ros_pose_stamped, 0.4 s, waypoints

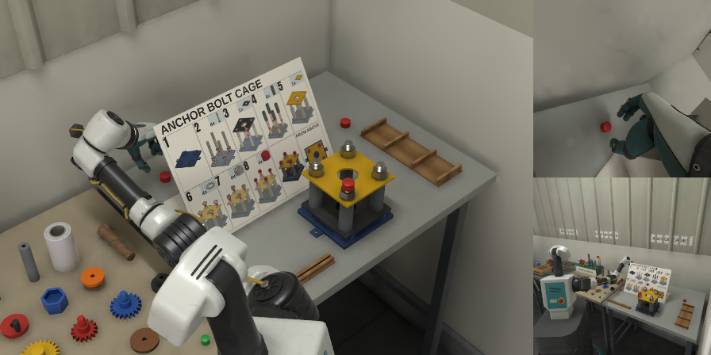R 526 -673 86, -19 -13 -97, -5 -99 14, 42, tips 15 19 124, 24 75 125, 6 75 125, -10 41 66, -21 39 60. Base. Camera -143 579 1237, 22 -72 -66, -96 -27 -2
pose: {position: {x: 0.5260, y: -0.6727, z: 0.0864}, orientation: {x: 0.993, y: -0.029, z: -0.095, w: 0.066}}
gripper: {position: 0.0415}
thumb: {thumb_x: 0.0152, thumb_y: 0.0186, thumb_z: 0.1242}
index: {index_x: 0.0237, index_y: 0.0749, index_z: 0.1255}
middle: {middle_x: 0.0060, middle_y: 0.0752, middle_z: 0.1251}
ring: {ring_x: -0.0101, ring_y: 0.0406, ring_z: 0.0662}
little: {little_x: -0.0212, little_y: 0.0388, little_z: 0.0598}
base: {forward: 0.0000, left: 0.0000, turn_left: 0.000}

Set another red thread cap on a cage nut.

pose: {position: {x: 0.5244, y: -0.6957, z: 0.0514}, orientation: {x: 0.993, y: -0.058, z: -0.088, w: 0.055}}
gripper: {position: 0.0418}
thumb: {thumb_x: 0.0151, thumb_y: 0.0187, thumb_z: 0.1242}
index: {index_x: 0.0232, index_y: 0.0754, index_z: 0.1259}
middle: {middle_x: 0.0053, middle_y: 0.0754, middle_z: 0.1256}
ring: {ring_x: -0.0102, ring_y: 0.0407, ring_z: 0.0657}
little: {little_x: -0.0209, little_y: 0.0392, little_z: 0.0595}
base: {forward: 0.0000, left: 0.0001, turn_left: 0.001}
